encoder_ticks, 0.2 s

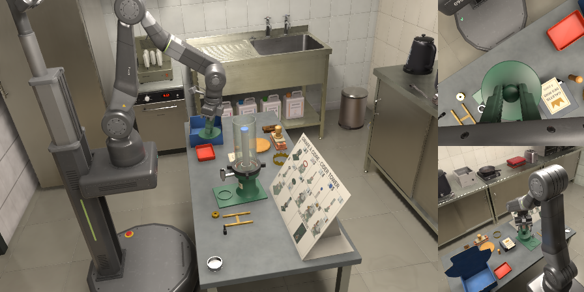R joints 2 25 101 6 65 23, 409 -56 265, -19 9 -98, 45 89 0, 22. Torso joints 465. Base. Camera 345 -1319 952, 7 85 -52, 99 -13 -8
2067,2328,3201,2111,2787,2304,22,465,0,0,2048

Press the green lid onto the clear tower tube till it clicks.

2081,2304,3107,2081,2921,2198,0,465,0,0,2048
